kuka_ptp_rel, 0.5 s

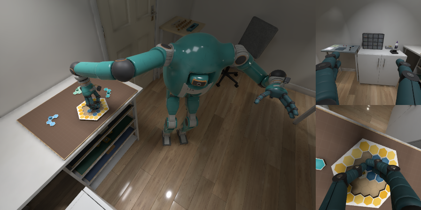R joints 118 61 116 97 -99 -90 -112, 224 -633 900, 28 21 -94, 93 -31 21, 3, tips 0 -11 145, 12 2 144, -12 15 147. L joints 21 56 22 143 -118 46 -75, 470 217 1111, 82 -57 -7, -57 -82 -3, 126, tips 0 75 145, 12 -74 147, -12 -74 147. Torso joints 425. Base. Camera 828 -376 1596, -64 11 -76, 11 99 5

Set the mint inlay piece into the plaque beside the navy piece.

R: PTP_REL {A1 0.58, A2 -0.28, A3 -1.13, A4 0.03, A5 -0.34, A6 -0.74, A7 0.29}
R: GRIP(20.0)
R: SET_thumb({thumb_x 0.0, thumb_y -7.1, thumb_z 0.3})
R: SET_index({index_x 0.0, index_y 12.6, index_z 2.1})
R: SET_middle({middle_x 0.0, middle_y 1.7, middle_z 0.3})
